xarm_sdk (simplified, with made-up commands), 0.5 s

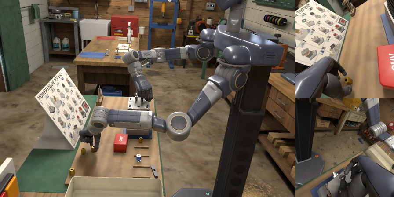R 405 -43 174, -9 -8 -99, -50 87 -2, 7, tips 18 30 107, 18 61 108, 7 44 64, -10 42 56, -22 42 51. L 643 192 40, 0 0 -100, -57 82 0, 17, tips 15 -24 124, 15 -69 125, 6 -44 74, -10 -40 66, -21 -39 60. Base. Camera 456 1158 722, -4 -91 -41, -100 2 6
right.set_servo_cartesian([404.8, -42.6, 173.7, -178.9, -6.8, -150.2])
right.set_gripper_position(66)
right.move_thumb(17.9, 30.4, 107.0)
right.move_index(18.0, 61.4, 108.2)
right.move_middle(6.6, 44.4, 63.8)
right.move_ring(-10.1, 41.7, 56.1)
right.move_little(-21.7, 41.7, 51.0)
left.set_servo_cartesian([642.6, 192.3, 39.9, 179.9, -0.3, -145.6])
left.set_gripper_position(151)
left.move_thumb(14.8, -24.4, 124.5)
left.move_index(15.1, -69.4, 125.2)
left.move_middle(6.4, -43.6, 74.1)
left.move_ring(-9.8, -40.1, 66.2)
left.move_little(-21.4, -39.4, 59.8)
base.move(0.0, 0.0, 0.0)

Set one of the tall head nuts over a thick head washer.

right.set_servo_cartesian([402.6, -81.5, 217.8, -178.4, -5.5, -165.3])
right.set_gripper_position(140)
right.move_thumb(17.0, 25.6, 107.0)
right.move_index(17.0, 68.4, 108.2)
right.move_middle(6.6, 44.0, 72.2)
right.move_ring(-10.0, 40.5, 64.1)
right.move_little(-21.0, 39.4, 57.6)
left.set_servo_cartesian([643.1, 192.6, 35.9, 179.9, -0.2, -145.6])
left.set_gripper_position(35)
left.move_thumb(14.9, -34.2, 124.5)
left.move_index(15.3, -61.6, 125.2)
left.move_middle(6.4, -43.6, 74.5)
left.move_ring(-9.9, -40.4, 66.5)
left.move_little(-21.0, -39.5, 60.2)
